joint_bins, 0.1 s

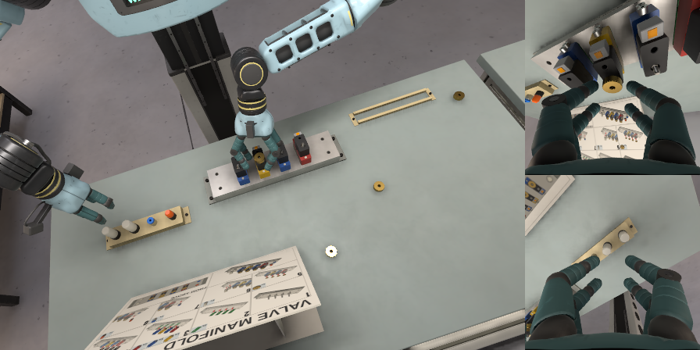R joints 45 69 -55 116 -107 90 -10, 413 -300 170, 0 0 -100, -61 -79 0, 33, tips 18 -24 131, 19 25 131, -19 25 131, -19 -24 131. L joints 67 45 -101 127 -144 68 159, 400 75 120, 40 -18 -90, 41 91 0, 36, tips 18 26 131, 19 -26 131, -19 -26 131, -19 26 131. Torso joints 848. Base. Camera 765 67 763, -45 1 -89, 29 95 -14

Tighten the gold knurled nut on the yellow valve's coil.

128 128 128 128 128 128 128 75 128 128 128 128 128 128 128 128 128 128 128 128 128 128 128 128 128 128 128 83 128 128 128 128 128 128 128 128 128 128 128 128 128 128 128 128
